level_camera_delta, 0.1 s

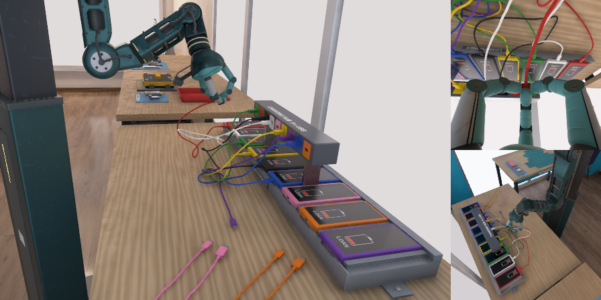R 9 222 976, 48 86 17, 12 -26 96, 8, tips 0 -17 137, 15 9 137, 2 -1 130. Base. Camera 412, 2 36 93, 100 -4 0

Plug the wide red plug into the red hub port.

R543493492500508500492t500507495i489496493m499501501 B500500500
